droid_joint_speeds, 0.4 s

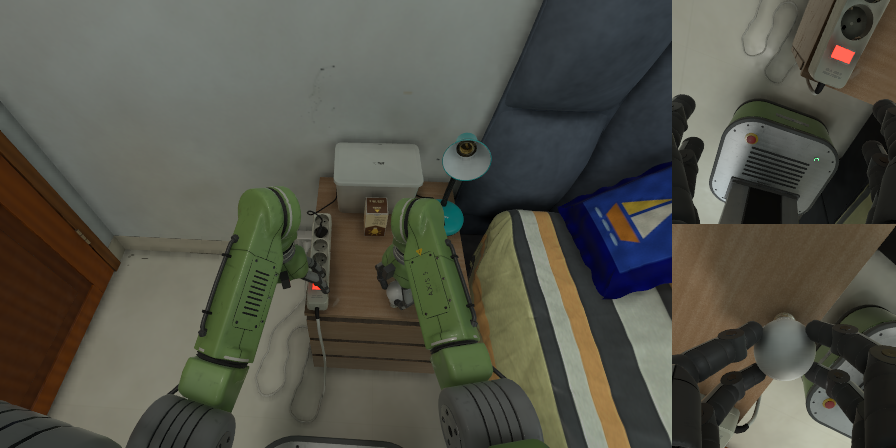R joints -12 -12 56 54 138 121 -65, 489 -112 572, 0 0 -100, -82 -57 0, 30, tips 19 -22 146, 18 24 146, -18 24 146, -18 -23 146. L joints -12 -27 70 67 125 141 -113, 436 121 643, 0 0 -100, 34 -94 0, 126, tips 18 74 147, 18 -74 147, -18 -74 147, -18 74 147. Torso joints 490. Camera 106 4 1328, 59 3 -81, 6 -100 0

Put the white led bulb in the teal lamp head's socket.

[0.03, -0.21, 0.40, 0.15, -0.21, 0.14, -0.62, 0.88, 0.000, 0.000, 0.000, 0.000, 0.000, 0.000, 0.000, 0.000, 0.000, 0.000, 0.000, 0.000, 0.00, 0.00, 0.00, 0.00, 0.00, 0.00, 0.00, 0.00, 0.000, 0.000, 0.000, 0.000, 0.000, 0.000, 0.000, 0.000, 0.000, 0.000, 0.000, 0.000, 0.000]
